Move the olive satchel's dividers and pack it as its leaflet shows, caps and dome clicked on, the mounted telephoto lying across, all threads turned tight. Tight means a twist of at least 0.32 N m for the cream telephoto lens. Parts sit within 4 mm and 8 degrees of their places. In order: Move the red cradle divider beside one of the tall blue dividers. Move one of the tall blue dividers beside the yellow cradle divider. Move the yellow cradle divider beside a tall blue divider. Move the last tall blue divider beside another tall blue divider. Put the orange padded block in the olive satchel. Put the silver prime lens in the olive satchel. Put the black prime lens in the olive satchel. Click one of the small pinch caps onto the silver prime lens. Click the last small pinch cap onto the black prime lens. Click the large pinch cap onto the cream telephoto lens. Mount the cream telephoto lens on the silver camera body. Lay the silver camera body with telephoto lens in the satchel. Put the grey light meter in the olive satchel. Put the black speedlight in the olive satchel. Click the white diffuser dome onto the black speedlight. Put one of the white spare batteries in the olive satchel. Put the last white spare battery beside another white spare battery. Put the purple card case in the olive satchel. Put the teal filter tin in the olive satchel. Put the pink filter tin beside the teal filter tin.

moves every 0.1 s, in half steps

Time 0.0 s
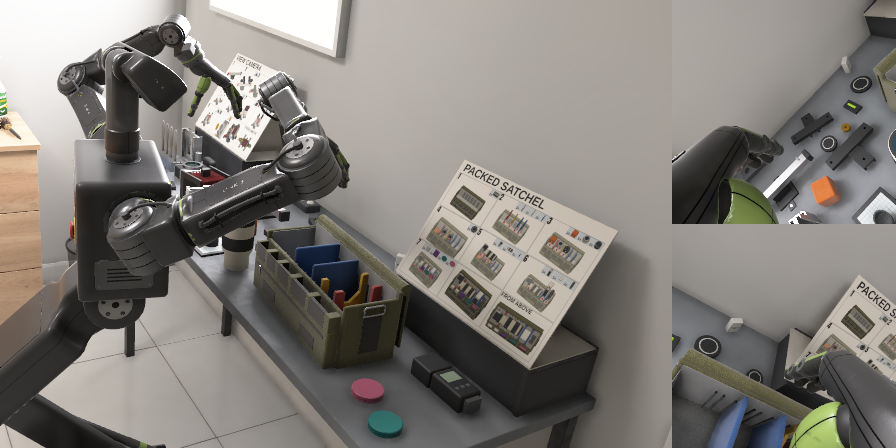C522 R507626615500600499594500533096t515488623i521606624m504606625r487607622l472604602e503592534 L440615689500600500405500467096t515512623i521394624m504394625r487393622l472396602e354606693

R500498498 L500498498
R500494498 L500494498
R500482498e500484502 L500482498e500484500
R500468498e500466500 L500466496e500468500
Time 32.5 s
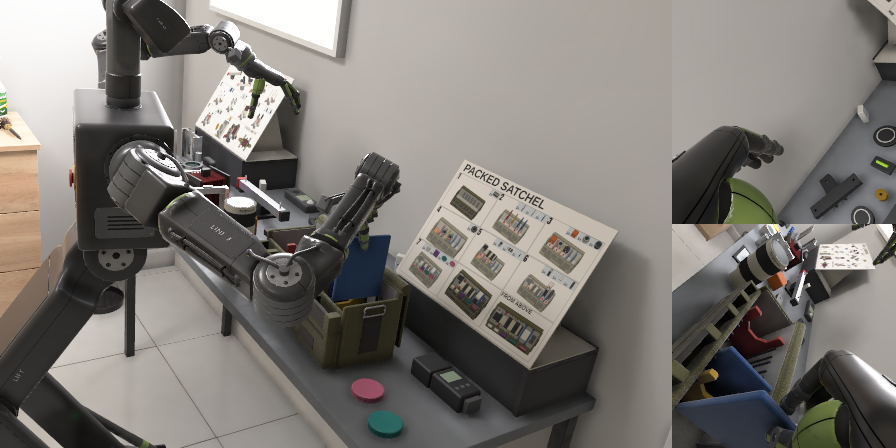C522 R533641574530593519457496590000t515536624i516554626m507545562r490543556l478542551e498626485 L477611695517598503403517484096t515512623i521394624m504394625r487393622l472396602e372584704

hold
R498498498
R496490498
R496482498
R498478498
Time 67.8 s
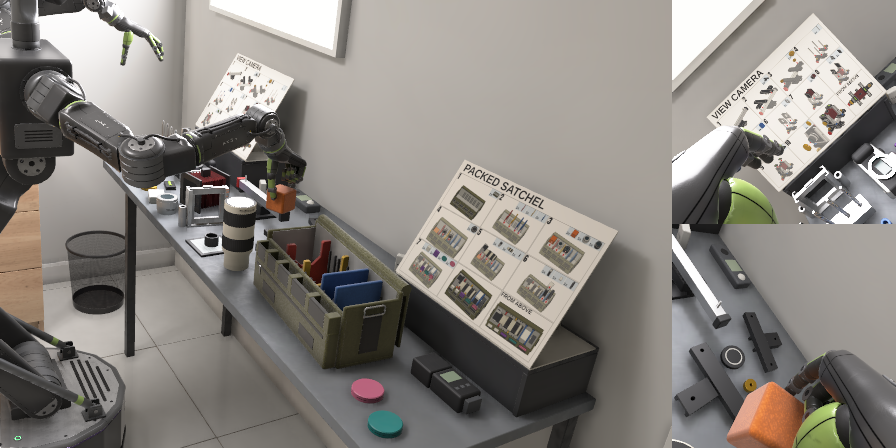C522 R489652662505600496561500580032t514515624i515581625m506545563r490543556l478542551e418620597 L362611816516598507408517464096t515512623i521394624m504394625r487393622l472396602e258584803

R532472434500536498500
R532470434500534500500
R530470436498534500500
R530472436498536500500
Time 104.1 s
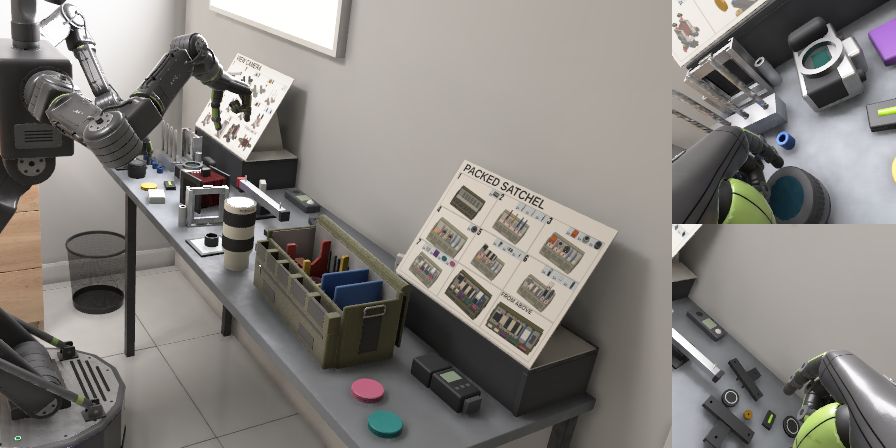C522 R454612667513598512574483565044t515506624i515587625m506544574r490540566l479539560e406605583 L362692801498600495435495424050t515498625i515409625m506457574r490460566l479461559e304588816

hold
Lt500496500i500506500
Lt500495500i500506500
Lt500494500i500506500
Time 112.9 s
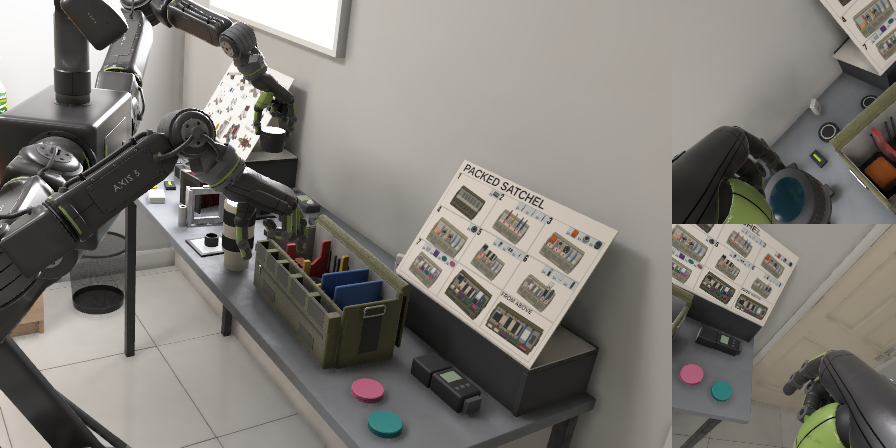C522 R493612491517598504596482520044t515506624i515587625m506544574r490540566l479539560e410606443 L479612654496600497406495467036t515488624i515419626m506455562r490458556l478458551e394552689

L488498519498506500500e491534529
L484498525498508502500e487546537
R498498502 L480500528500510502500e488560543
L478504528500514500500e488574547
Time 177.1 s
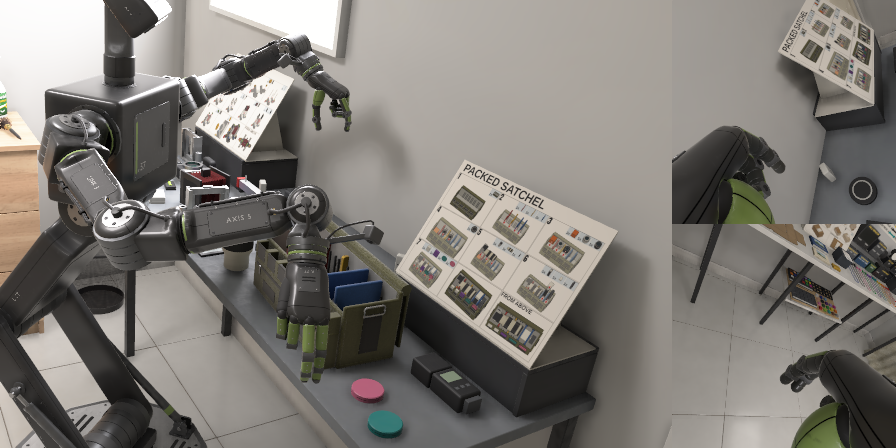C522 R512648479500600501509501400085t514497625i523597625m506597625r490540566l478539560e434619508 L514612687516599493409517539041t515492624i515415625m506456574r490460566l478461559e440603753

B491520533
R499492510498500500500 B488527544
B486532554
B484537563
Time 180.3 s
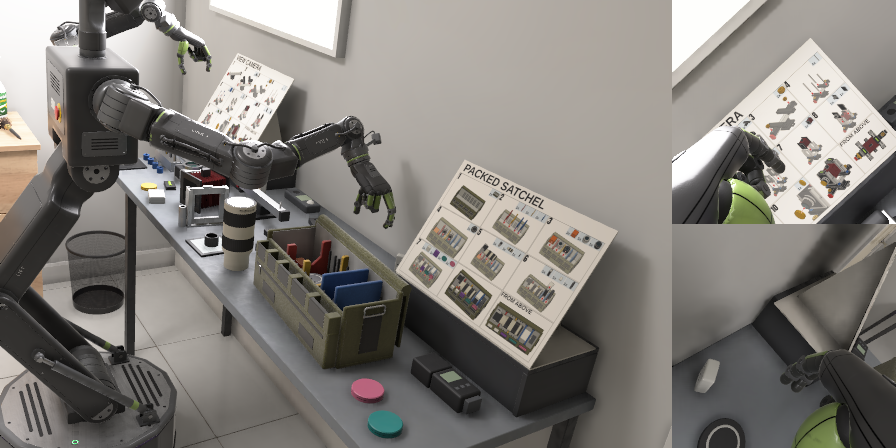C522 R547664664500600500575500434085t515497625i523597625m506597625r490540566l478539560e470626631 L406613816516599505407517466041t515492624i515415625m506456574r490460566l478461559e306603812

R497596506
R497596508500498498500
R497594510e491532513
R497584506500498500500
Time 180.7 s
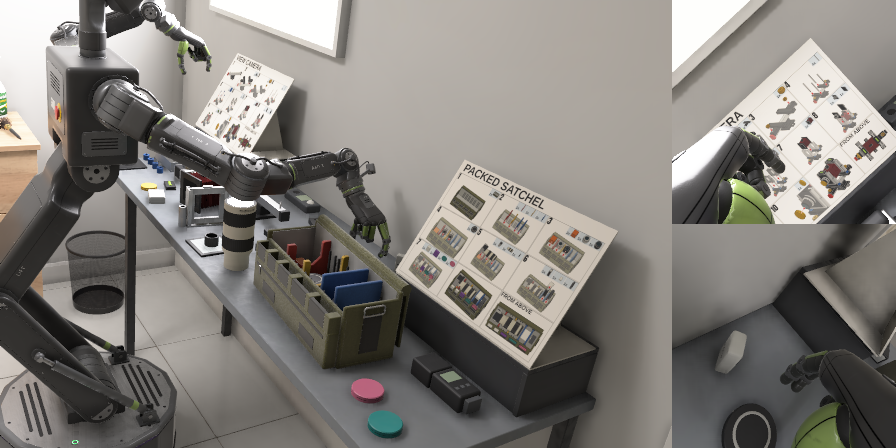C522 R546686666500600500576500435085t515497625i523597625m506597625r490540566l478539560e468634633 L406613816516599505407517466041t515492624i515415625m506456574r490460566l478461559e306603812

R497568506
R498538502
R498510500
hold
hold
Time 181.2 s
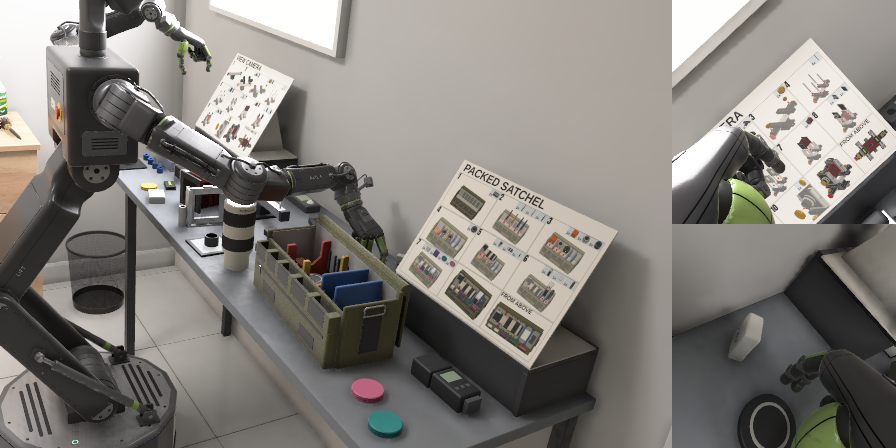C522 R546693667500600500576500436085t515497625i523597625m506597625r490540566l478539560e467638635 L406613816516599505407517466041t515492624i515415625m506456574r490460566l478461559e306602812

R500498498
hold
R499506494
R499522486
R499534484
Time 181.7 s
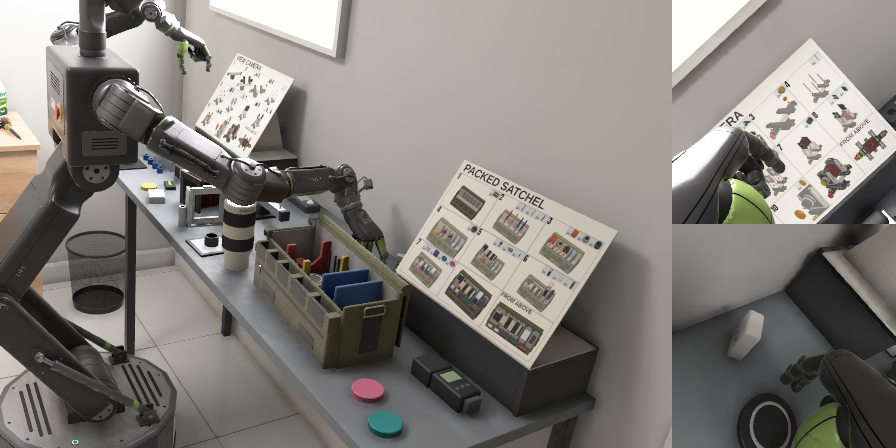C522 R546695666500600500577500436085t515497625i523597625m506597625r490540566l478539560e466638635 L406613816516599505407517466041t515492624i515415625m506456574r490460566l478461559e306602812

R499532490
R498522496
R498508498500500498500
hold
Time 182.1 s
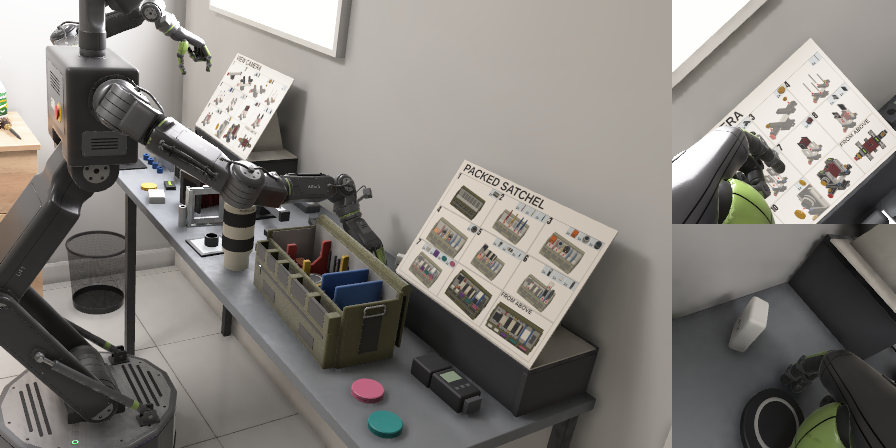C522 R547700665500600500576500436085t515497625i523597625m506597625r490540566l478539560e465640635 L406613816516599505407517466041t515492624i515415625m506456574r490460566l478461559e306602812

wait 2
Rt500504500i500495500m500495500
hold
Rt500504500i500495500m500494500
Rt500504500i500495500m500494501
Rt500504500i500495500
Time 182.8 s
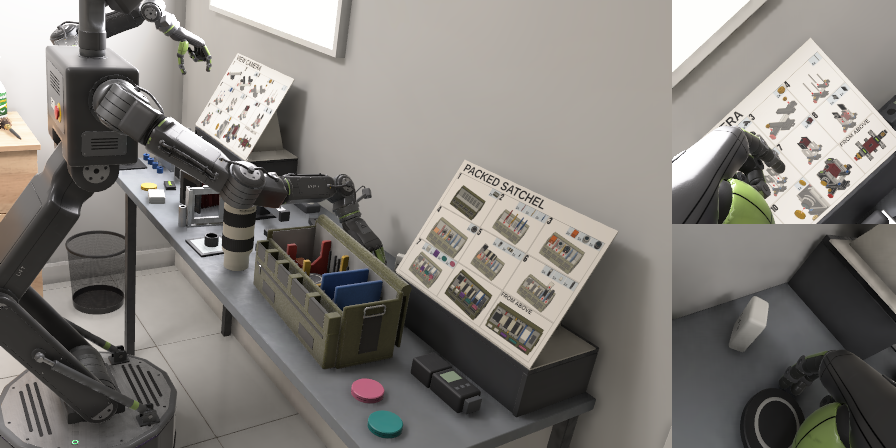C522 R547700664501600500577499436075t515501625i523591625m506593625r490540566l478539560e465640635 L406613816516599505407517466041t515492624i515415625m506456574r490460566l478461559e306602812

Rt500504500i500495500m500495500
Rt500504500i500495500m500495500
Rt500504500i500495500m500495500
Rt500499500i501500500m500495500
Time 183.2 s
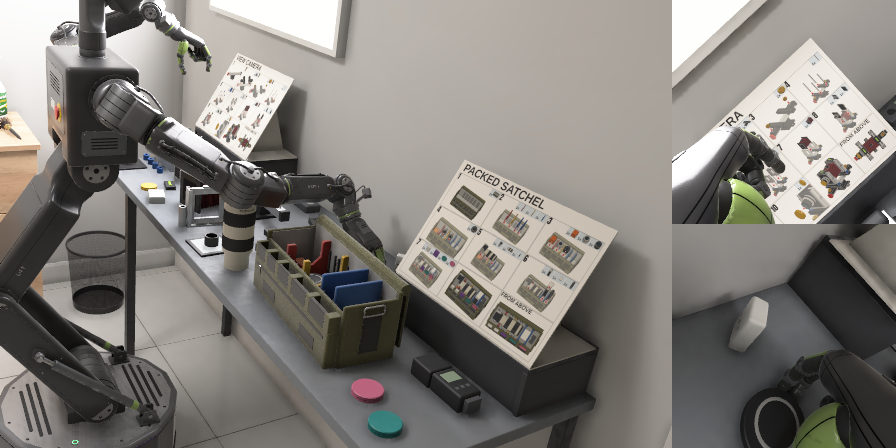C522 R547700664501600500577499436068t515505624i524586625m506589625r490540566l478539560e465640635 L406613816516599505407517466041t515492624i515415625m506456574r490460566l478461559e306602812

Ri500501500m500495500
Rm500495500
Rm500495500
hold
Rt501508500i500496500m500497500
Rt502528498i499486499m500489498r500500497l501500498
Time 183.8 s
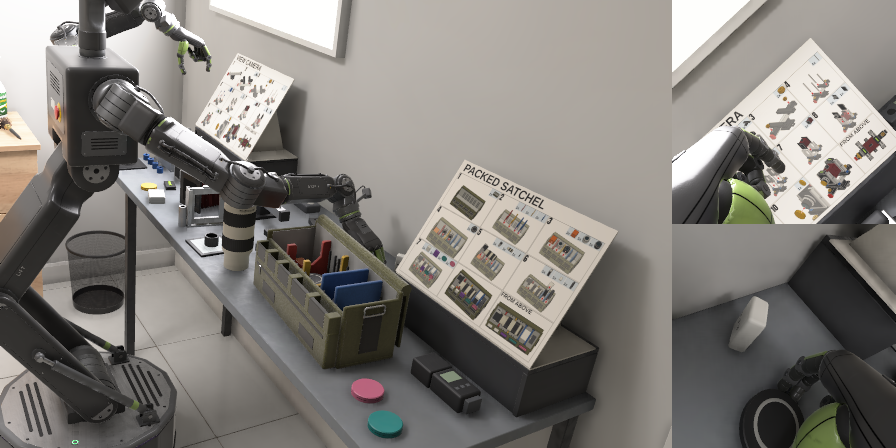C522 R547700664501600500577499436067t515503624i524586625m506585625r490540566l478539560e465640635 L406613816516599505407517466041t515492624i515415625m506456574r490460566l478461559e306602812

Rt503545492i499478498m500480496
Rt503549489i498476497m500476494r500500497l501500497
Rt504550487i498474496m500474493r500500497l501500497
Rr500500497
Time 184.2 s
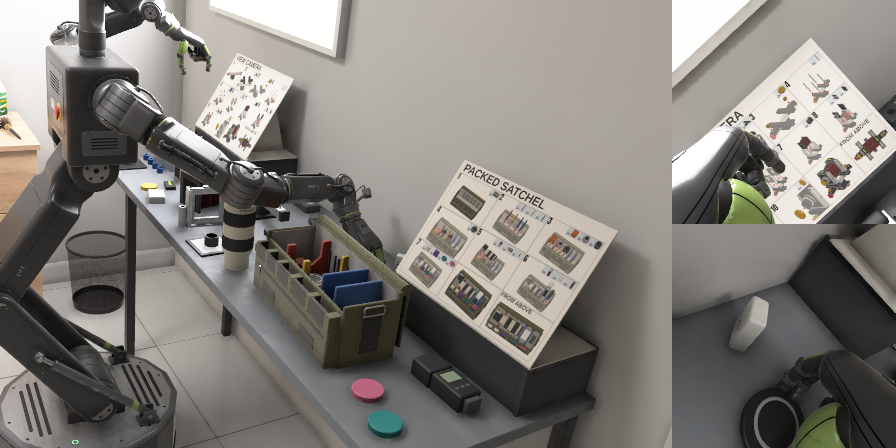C522 R546700665501600500577500436062t515507625i524584625m506584625r490540563l479539557e465640635 L406613816516599505407517466041t515492624i515415625m506456574r490460566l478461559e306602812

Rr500500497l500500498
Rm499475493r500500497l500500498
R496488500500498500500
R494462501500496500500t504549486r500501497l500501498
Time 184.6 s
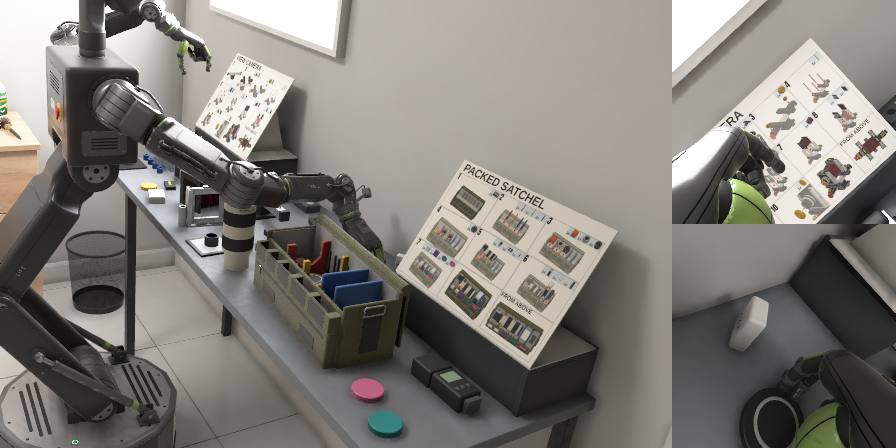C522 R546699665500600500577500436062t515507625i525584625m506584625r490540559l479539554e465640635 L406613816516599505407517466041t515492624i515415625m506456574r490460566l478461559e306602812

R485444509500486500500
R470440520500474500500
R458446525500466500500i497474495r500501499l500501498
R455450528500464500500e494482451
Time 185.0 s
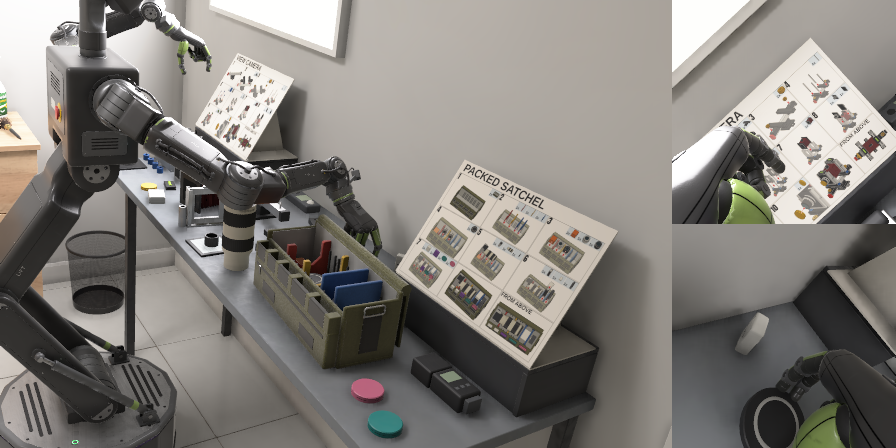C522 R541688669501600500587499450061t515507625i524584625m506584625r490541557l478541552e464638626 L406613816516599505407517466041t515492624i515415625m506456574r490460566l478461559e306602812

R457452528500462500500
R459452529500462502500r500501499l500501500
R457452528502464502500
R457450528502464500500
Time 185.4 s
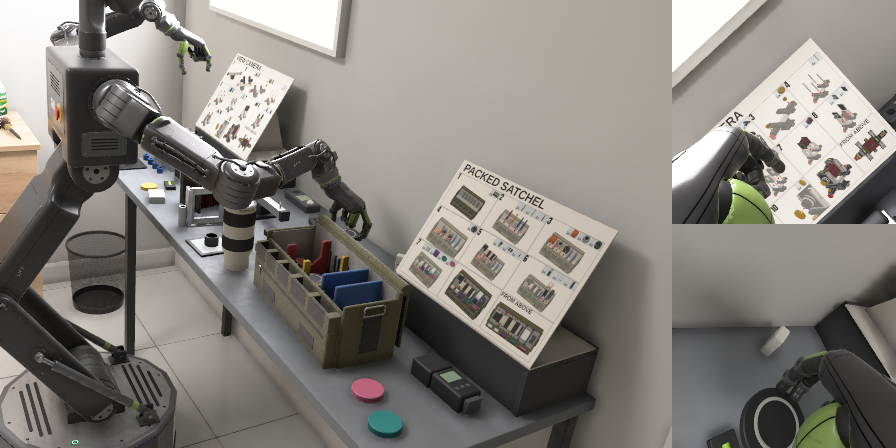C522 R531678675501600500597499475061t515507625i524584625m506584625r490542556l478542551e463634617 L406613816516599505407517466041t515492624i515415625m506456574r490460566l478461559e306603812

R457452528500462500500
R457452528500462502500
R457452528500462502500
R457450530500464500500
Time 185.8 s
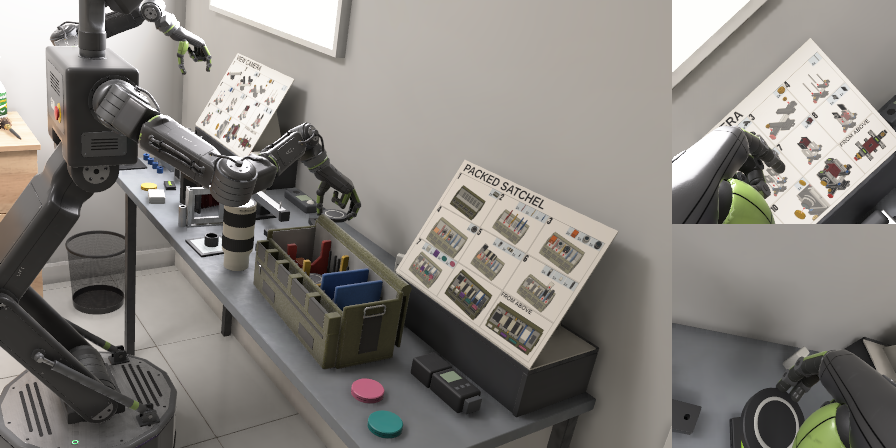C522 R522668682500600500600500504061t515507625i524584625m506584625r490542556l478542551e463630613 L406613816516599505407517466041t515492624i515415625m506456574r490460566l478461559e306603812

R455452528502464500500
R455452528502462502500
R457452528500462500500
R457452528500464500500
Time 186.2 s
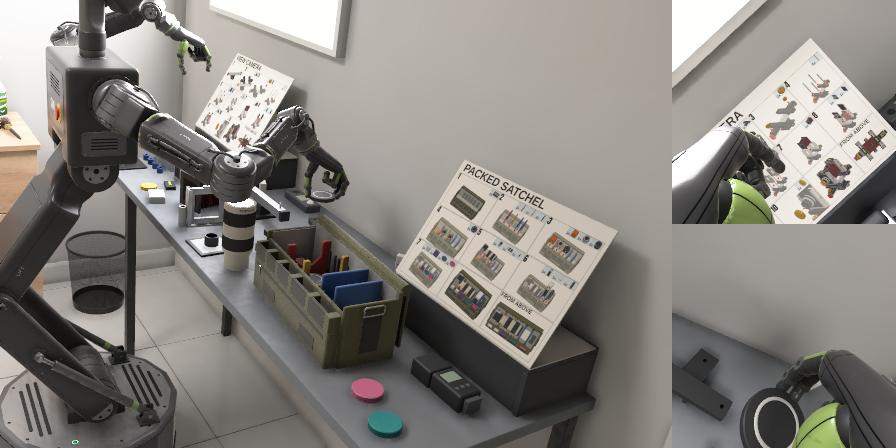C522 R514659687501600500596500528061t515507625i524584625m506584625r490542556l478542551e463627610 L406613816516599505407517466041t515492624i515415625m506456574r490460566l478461559e306603812

R457452528500464502500e504480496
R457452528500464502500
R468464521500472500500
R483482509502486500500
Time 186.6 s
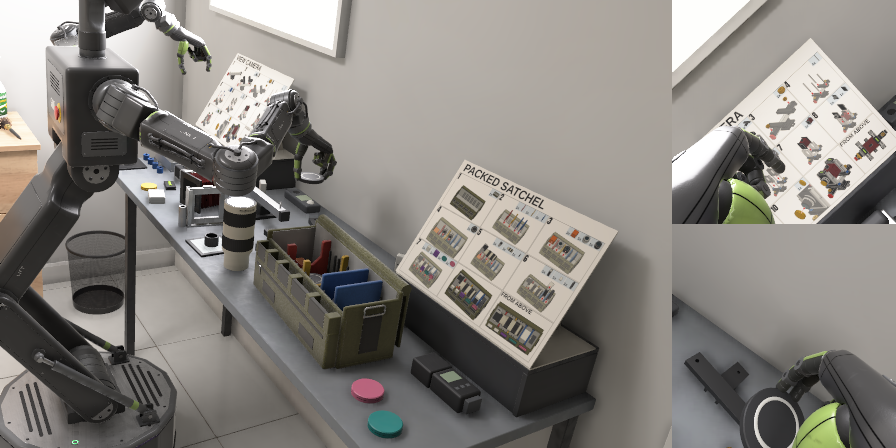C522 R505649694501600499584500554061t515507625i524584625m506584625r490542556l478542551e464623611 L406613816516599505407517466041t515492624i515415625m506456574r490460566l478461559e306603812

hold
hold
hold
hold
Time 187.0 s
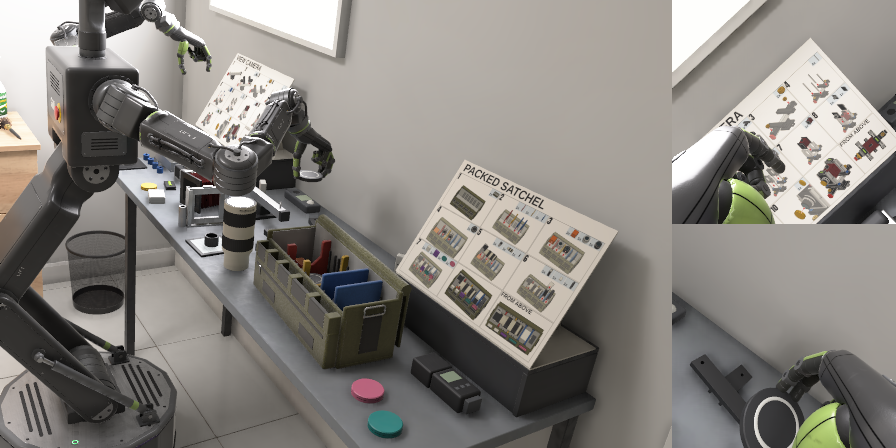C522 R504648694500600500584500555061t515507625i524584625m506584625r490542556l478542551e464623610 L406613816516599505407517466041t515492624i515415625m506456574r490460566l478461559e306603812

hold
hold
R500498496
hold
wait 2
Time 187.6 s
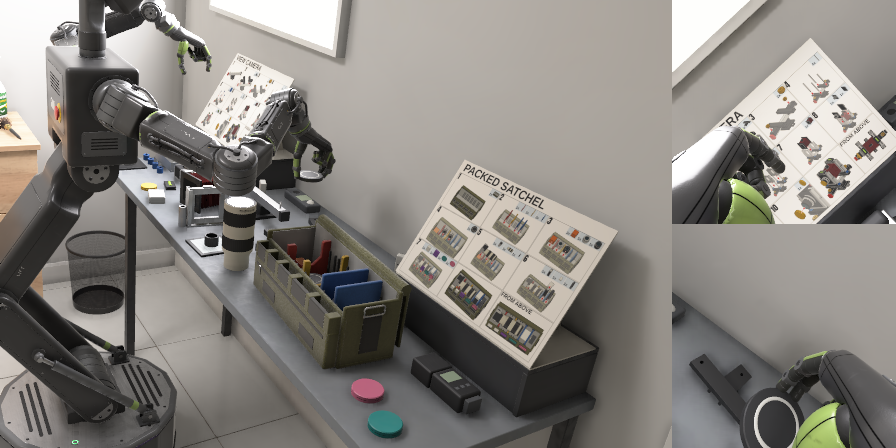C522 R505648694500600500584500555061t515507625i524584625m506584625r490542556l478542551e463623610 L406613816516599505407517466041t515492624i515415625m506456574r490460566l478461559e306603812

B496501497
Rt503549486r499501499 B486505487
B472510474
B459515462
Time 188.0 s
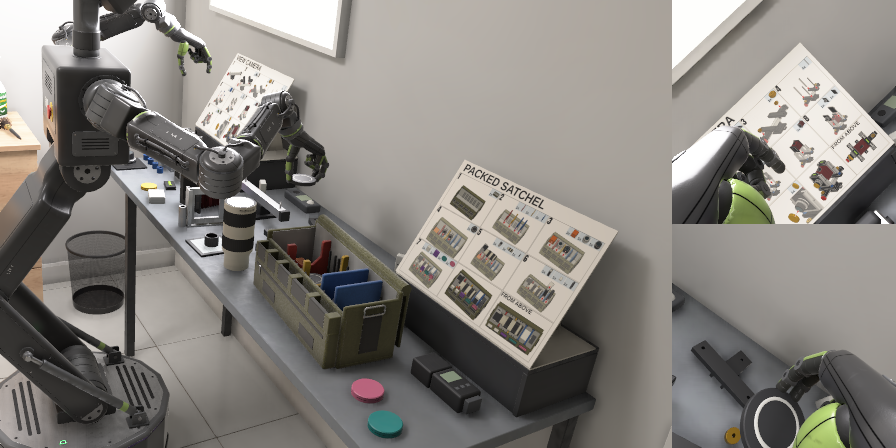C522 R498649685500600500586500550061t514507624i524584625m506584625r490543556l478542551e454623605 L406613812516599504406517471041t515492624i515415625m506456574r490460566l478461559e304603813

B451519455
B447520452
B450519454
B457516460
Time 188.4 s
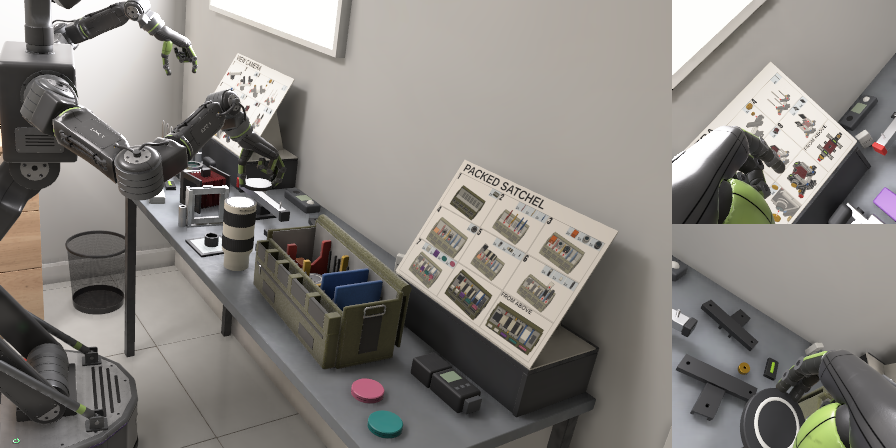C522 R470647662501600500593499538061t514507624i524584625m506584625r490543556l478542551e419623589 L396612800518598502403518485041t515492624i515415625m506456574r490460566l478461559e299603816

B468512470
B483507484
hold
hold
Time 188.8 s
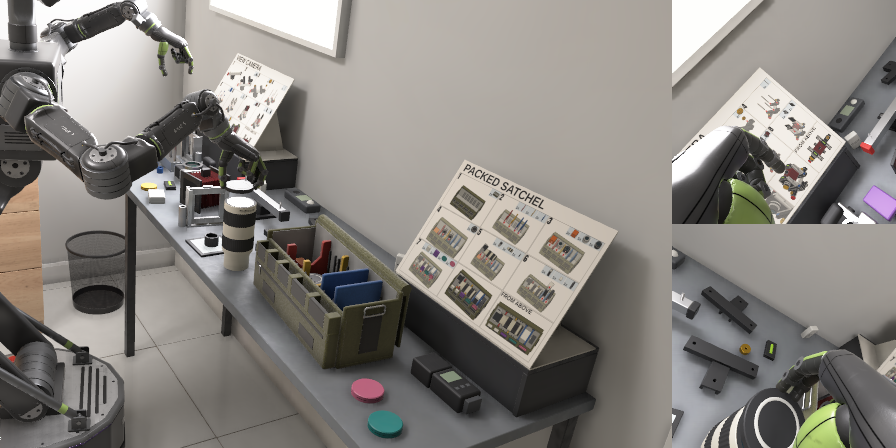C522 R463648657501600500594499534061t514507624i524584625m506584625r490543556l478542551e404623585 L395613798517598501402517489041t515492624i515415625m506456574r490460566l478461559e298602818

hold
hold
hold
hold
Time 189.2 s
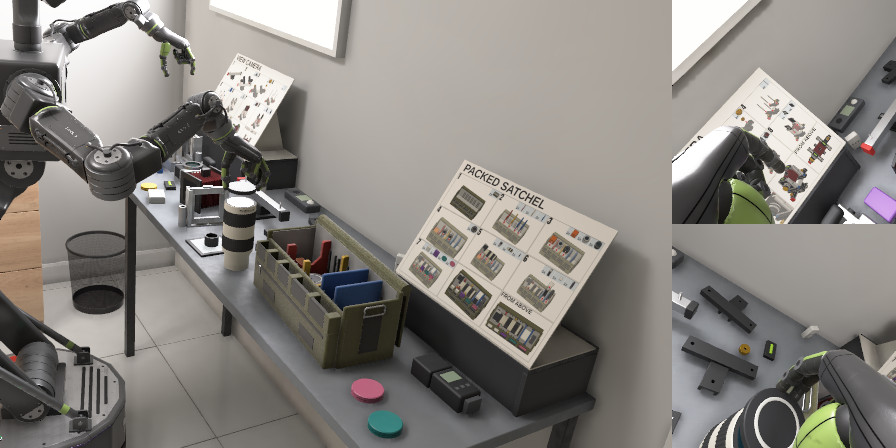C522 R463648657500600500594500534061t514507624i524584625m506584625r490543556l478542551e404623585 L396613798517599501402517488041t515492624i515415625m506456574r490460566l478461559e298603818

hold
hold
hold
hold
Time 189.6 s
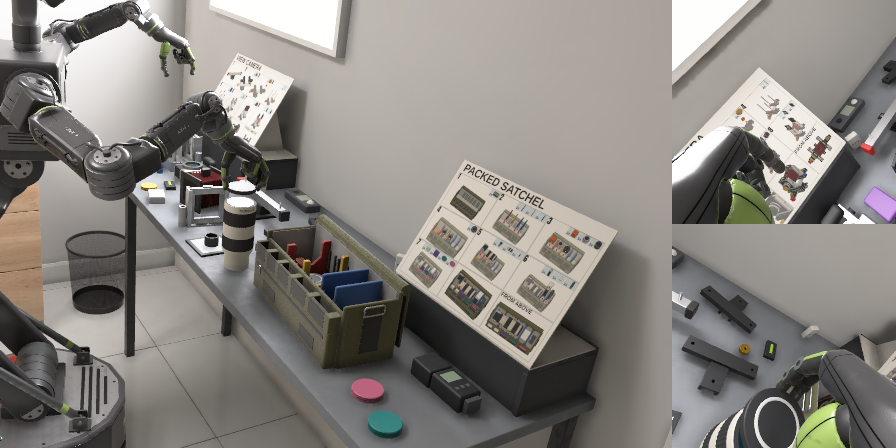C522 R464648657500600500594500534061t514507624i524584625m506584625r490543556l478542551e404623585 L396613798517599501402517489041t515492624i515415625m506456574r490460566l478461559e298603818

R499508490
R502520482500500502500
R501526486
R501526494
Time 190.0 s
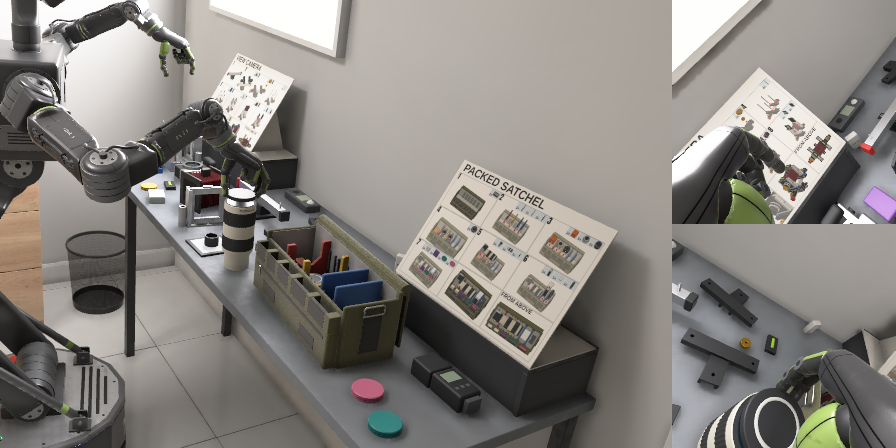C522 R464653655499600500594501534061t514507624i524584625m506584625r490543556l478542551e403624583 L396613798517599501402517489041t515492624i515415625m506456574r490460566l478461559e298603818

R500522498
R498516498
R498512498
R498516498
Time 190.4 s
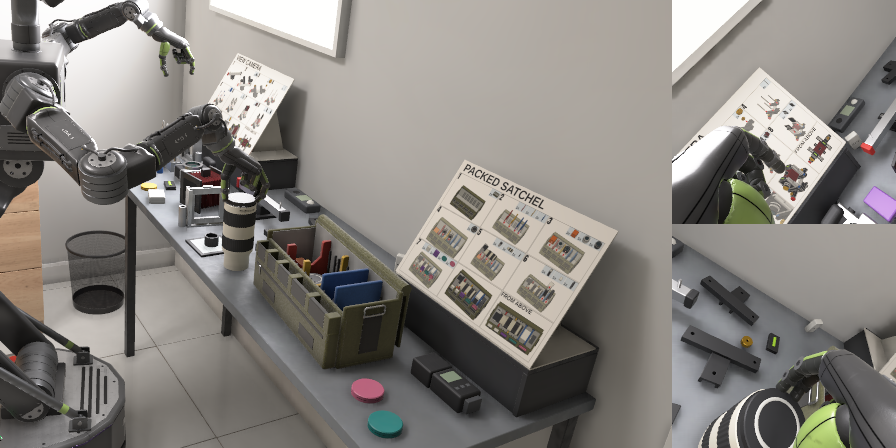C522 R464655655500600501594500534062t514506624i524583625m506583625r490543556l478542551e402625583 L395613798517598501402517489041t515492624i515415625m506456574r490460566l478461559e298603818

R498522498
R498526498500500502500
R498526498t505550487i497475496m501476494
R498524498
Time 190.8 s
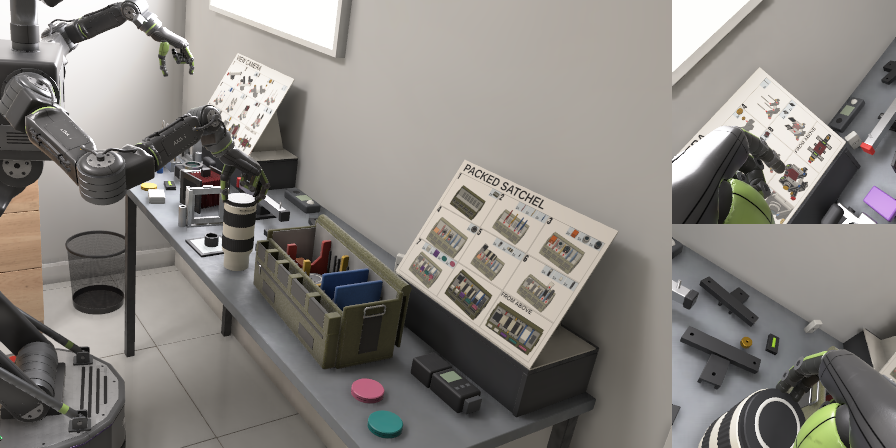C522 R464655655501600501594499534062t514506624i524583625m506583624r490543556l478542551e401626583 L395613798517598501402517489041t515492624i515415625m506456574r490460566l478461559e298602818

R498516498
R498506498
R498500498
R498494498
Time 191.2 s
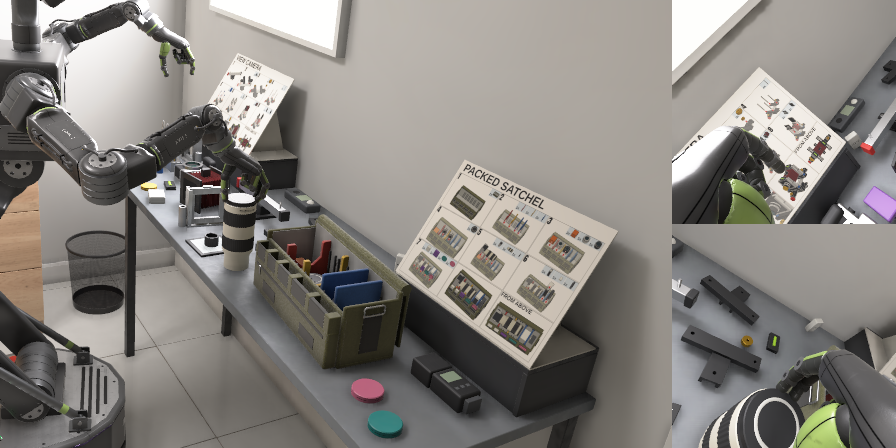C522 R464655655499600500594500534062t514506624i524583625m507583625r490543556l478542551e402626583 L396613798517599501402517489041t515492624i515415625m506456574r490460566l478461559e298603818

R498488498
R498486500
R498486500
hold
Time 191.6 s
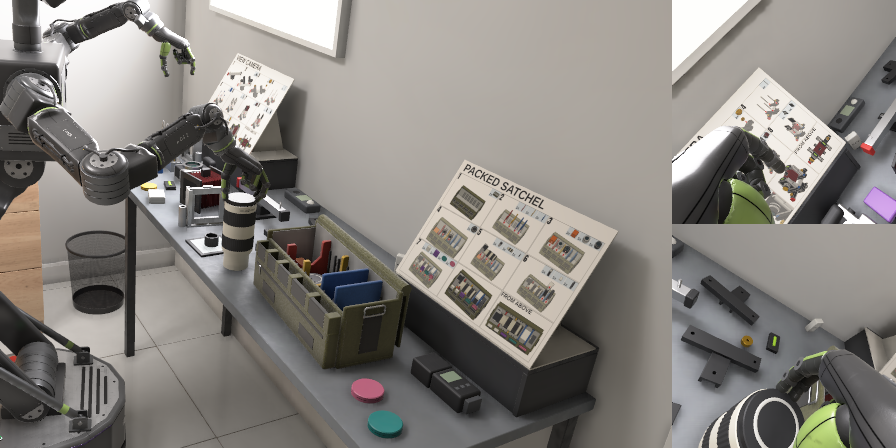C522 R464654655499600500594501534062t514506624i524583625m507583625r490543556l478542551e402625583 L396613798517599501402517489041t515492624i515415625m506456574r490460566l478461559e298603818

hold
hold
hold
R498496500
R498500500
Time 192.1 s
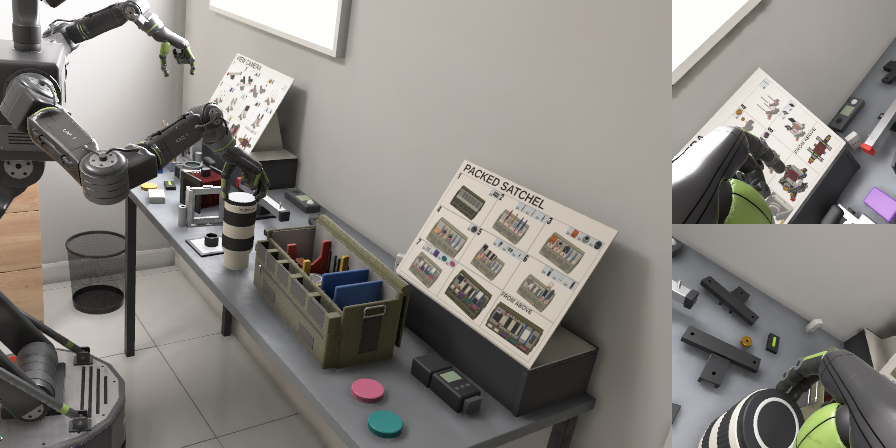C522 R464655655499600500594501534062t514506624i524583625m507583625r490543556l478542551e402625583 L396613798517599501402517489041t515492624i515415625m506456574r490460566l478461559e297603818

R498502500
R498500498
hold
hold
R500500500
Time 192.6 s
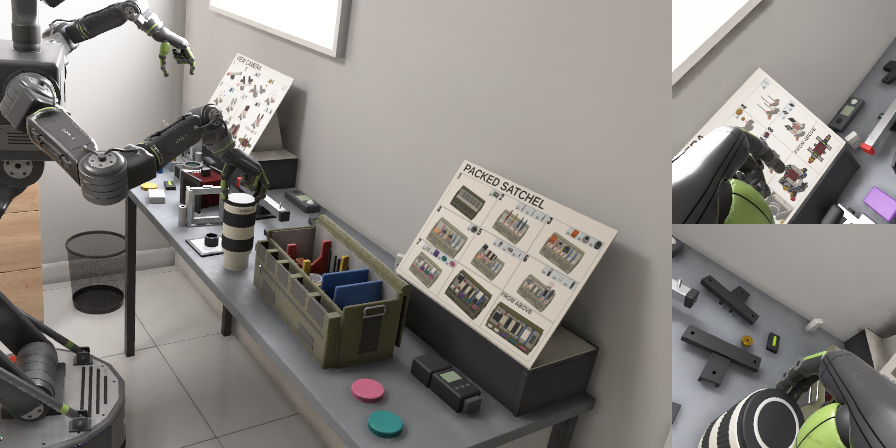C522 R464655655499600501594500534062t514506624i524583625m507583625r490543556l478542551e402626583 L396613798517599501402517489041t515492624i515415625m506456574r490460566l478461559e298603818

hold
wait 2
Rt502527497i499487499m499487498
Rt501500500i500499500m500499500
Rt500498500i500502500m500502500
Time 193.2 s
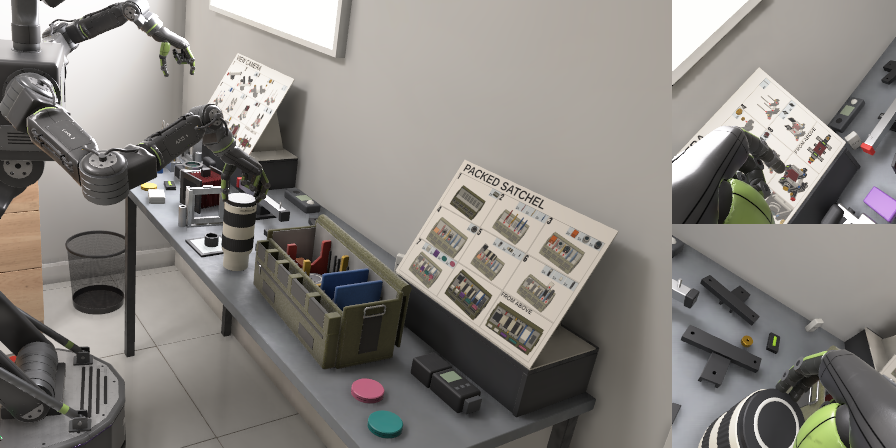C522 R464655655499600500594501534063t514505624i524584625m506583625r490543556l478542551e402626583 L396613798517599501402517489041t515492624i515415625m506456574r490460566l478461559e298603818

Rt500497500i500504500m501504500
Rt500492499i500511500m500511500r500499502l500499501
Rt501485498i499515500m500517500r501497503l501498505
Rt501489499m500512500r500498506l500499503
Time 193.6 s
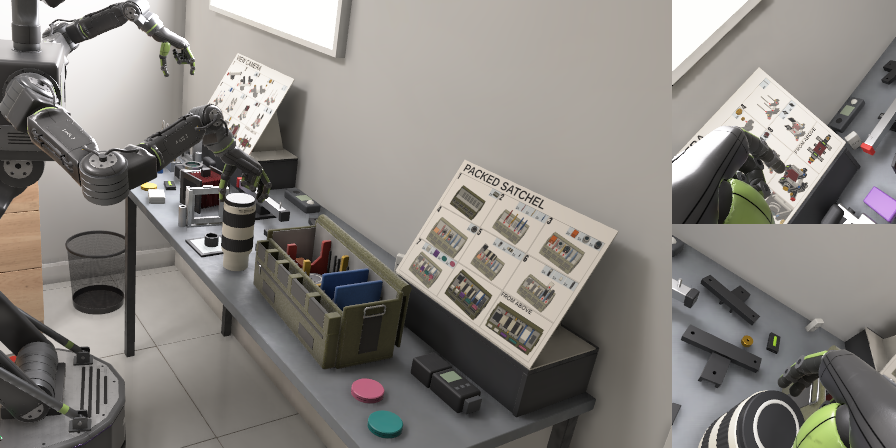C522 R464655655499600500594501534084t514495623i524595626m507594625r490541557l478541553e402626583 L396613798517599501402517489041t515492624i515415625m506456574r490460566l478461559e298603818

Rt501497501r500499504l501498505
Rt500503501l501499504
Rt500504501r500500502
Rr500500502
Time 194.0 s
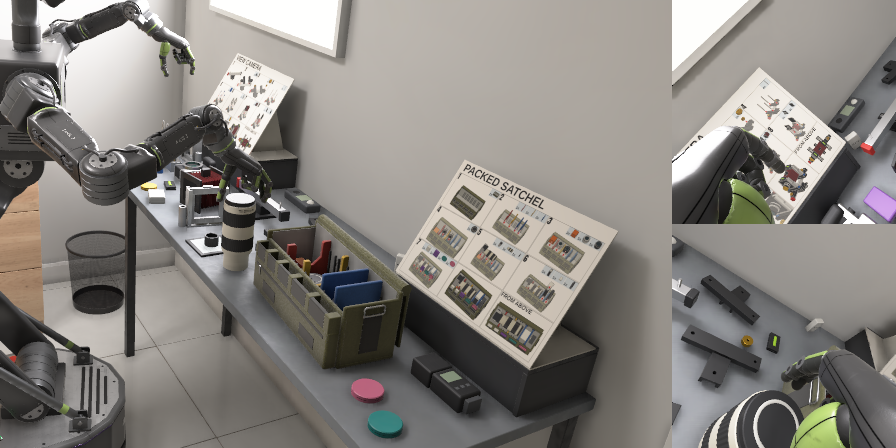C522 R464655655499600500594501534092t515493624i523600625m507600625r490540562l479539558e402626583 L396613798517599501402517489041t515492624i515415625m506456574r490460566l478461559e298603818

Rt500501500r500500502l500500502
Rr500500502
Rr500500502
Rr500500502
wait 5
R498506498
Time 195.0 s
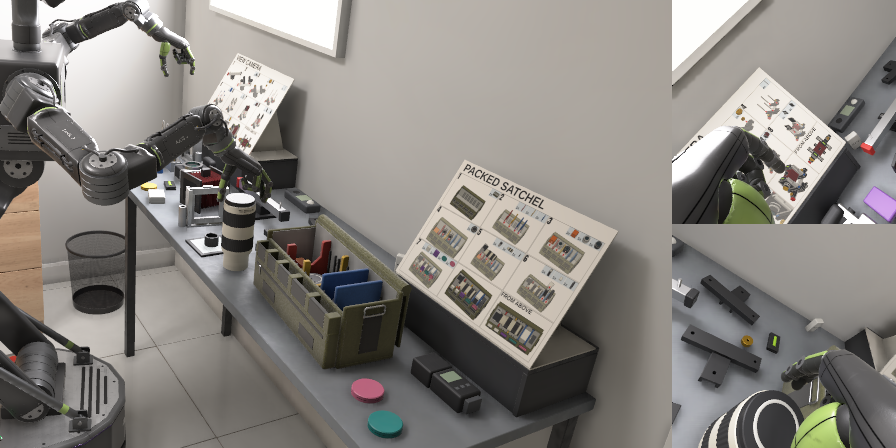C522 R464655655499600500594500534091t515494624i523600625m507600625r490540566l478539560e402626583 L396613798517599501402517489041t515492624i515415625m506456574r490460566l478461559e298603818

R498518498
R496528498
R496532498500500498500
R496524498
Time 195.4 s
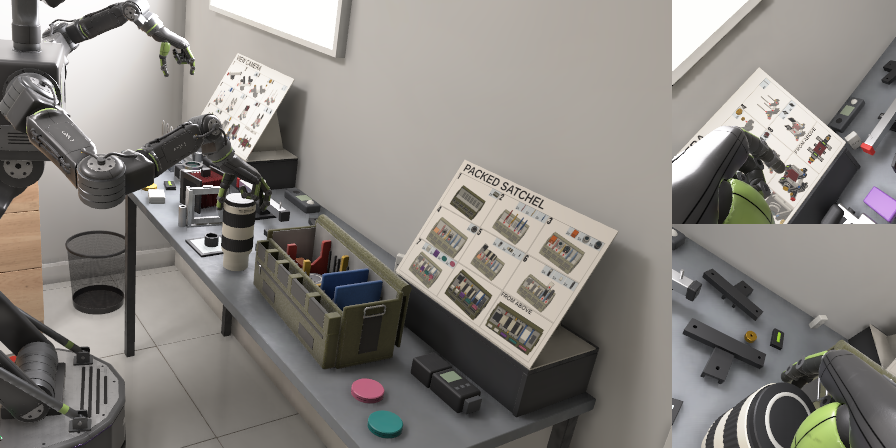C522 R464662655500600500594500534091t515494624i523600625m507600625r490540566l478539560e401627583 L396613798517599501402517489041t515492624i515415625m506456574r490460566l478461559e298603818

hold
R498500498
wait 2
R496496498
R494496497
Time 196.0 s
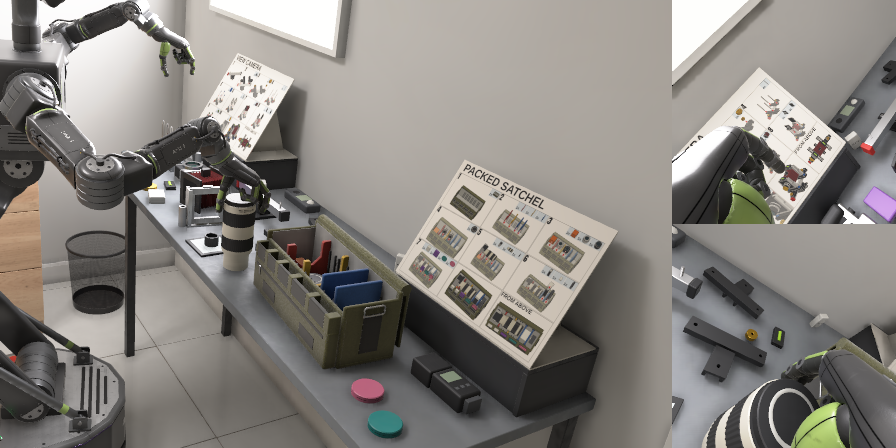C522 R464662654500600500594500534091t515494624i523600625m507600625r490540566l478539560e400628582 L396613798517599501402517489041t515492624i515415625m506456574r490460566l478461559e298603818

R494496497
hold
R498498498
hold
Rt500506500i500495500m499495500
hold
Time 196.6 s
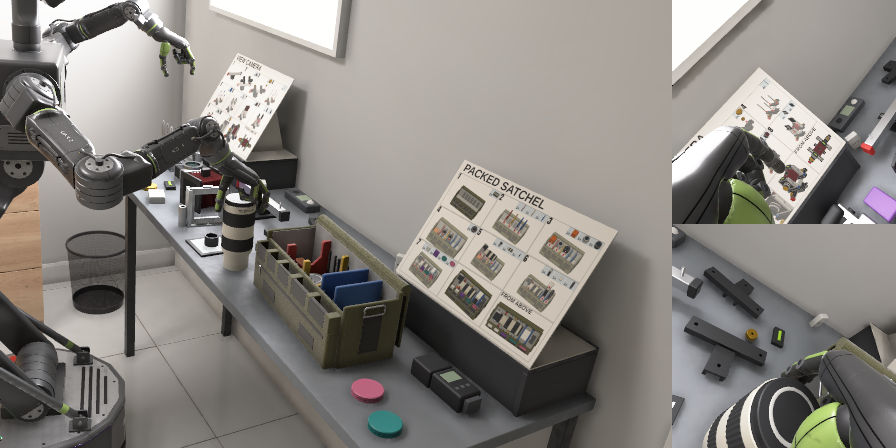C522 R463662654500600500594500534089t515495624i523599625m507599625r490540566l478539560e400628582 L396613798517599501402517489041t515492624i515415625m506456574r490460566l478461559e298603818

Rt500506500i500495500m500495500
Rt500506500i500495500m500495500
Rt500506500i500495500m500495500
Rt500506500i500495500m500495500
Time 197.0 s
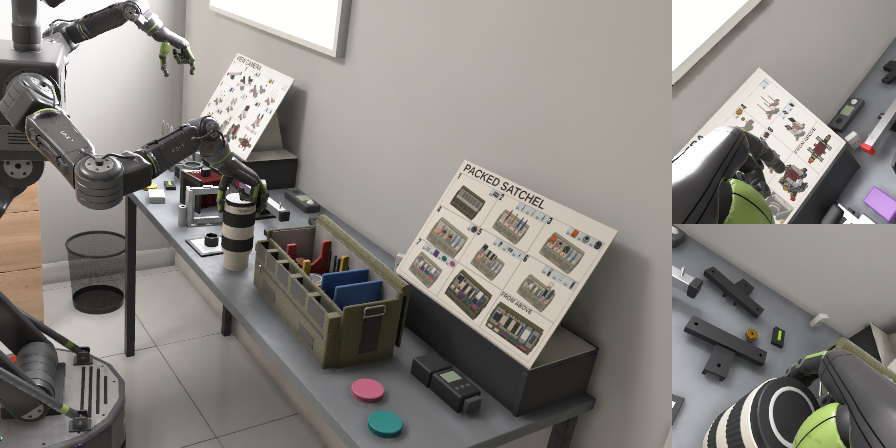C522 R463662654500600500594500534075t515502624i523592625m506592625r490540566l478539560e400628582 L396613798517599501402517489041t515492624i515415625m506456574r490460566l478461559e298603818

Rt500501500i501500500m500495500
Rt500503500i500499500m500499500
Rt501516500i500493500m500494499r500500499l501500498
Rt501531498i499485500m500487499r500500497
Rt502540494i499481499m500482497l501500497
Ri499481500r500500497
